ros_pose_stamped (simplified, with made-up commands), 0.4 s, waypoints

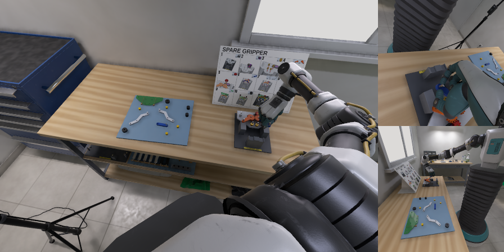R 257 -579 892, -9 0 -100, -1 100 0, 3, tips 19 34 106, 20 59 108, 6 45 62, -10 43 56, -22 42 51. Base. Head -31 53. Camera 58 -46 1494, 51 -31 -80, -52 -85 0
pose: {position: {x: 0.2568, y: -0.5790, z: 0.8915}, orientation: {x: 0.005, y: -0.999, z: 0.000, w: 0.047}}
gripper: {position: 0.0026}
thumb: {thumb_x: 0.0188, thumb_y: 0.0341, thumb_z: 0.1060}
index: {index_x: 0.0196, index_y: 0.0586, index_z: 0.1078}
middle: {middle_x: 0.0062, middle_y: 0.0448, middle_z: 0.0624}
ring: {ring_x: -0.0099, ring_y: 0.0430, ring_z: 0.0558}
little: {little_x: -0.0218, little_y: 0.0423, little_z: 0.0507}
base: {forward: 0.0000, left: 0.0000, turn_left: 0.000}
head: {pan: -0.548, tilt: 0.922}

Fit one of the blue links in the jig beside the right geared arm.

pose: {position: {x: 0.2604, y: -0.5851, z: 0.8741}, orientation: {x: 0.054, y: -0.998, z: -0.033, w: -0.016}}
gripper: {position: 0.0000}
thumb: {thumb_x: 0.0199, thumb_y: 0.0431, thumb_z: 0.1010}
index: {index_x: 0.0205, index_y: 0.0497, index_z: 0.1031}
middle: {middle_x: 0.0063, middle_y: 0.0448, middle_z: 0.0623}
ring: {ring_x: -0.0102, ring_y: 0.0424, ring_z: 0.0561}
little: {little_x: -0.0215, little_y: 0.0423, little_z: 0.0506}
head: {pan: -0.547, tilt: 0.922}
